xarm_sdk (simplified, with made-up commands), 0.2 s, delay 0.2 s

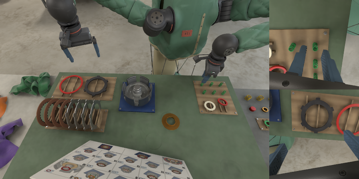R 326 -665 232, 0 0 -100, 0 -100 0, 110. L 484 -95 69, 0 -1 -100, -85 53 0, 30. Camera 839 -536 629, -56 10 -82, 24 97 -5
right.set_servo_cartesian([325.8, -664.9, 231.6, -179.9, 0.1, 0.0])
right.set_gripper_position(850)
left.set_servo_cartesian([484.0, -94.6, 69.2, -179.8, -0.2, -122.1])
left.set_gripper_position(229)

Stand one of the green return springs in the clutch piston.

right.set_servo_cartesian([326.0, -665.6, 231.1, -179.9, 0.1, 0.0])
left.set_servo_cartesian([484.5, -86.0, 57.9, -179.9, -0.2, -120.6])
